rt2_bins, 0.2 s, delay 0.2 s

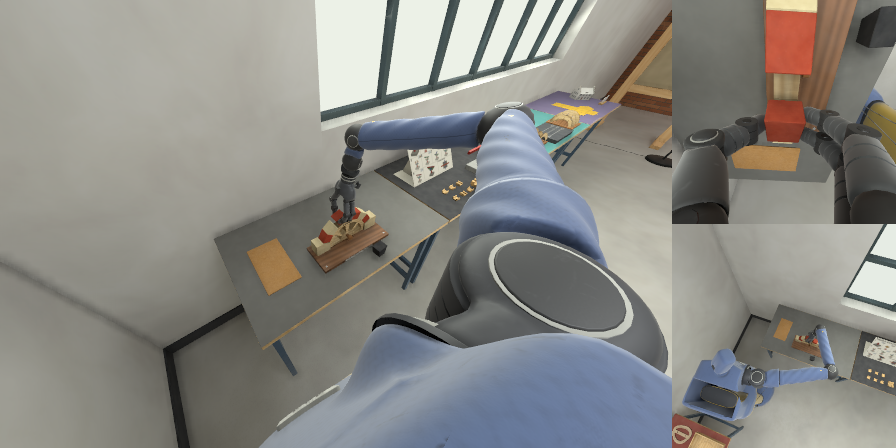R 680 -552 169, 2 22 -97, -100 9 0, 41, tips 0 -32 176, 15 31 178, -15 32 178. Base. Head -40 45. Camera 118 -63 875, 54 -45 -72, -64 -76 0

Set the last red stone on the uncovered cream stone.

0 128 129 124 128 128 128 212 128 128 128 128 128 128 128 128 128 128 128 128 128 128
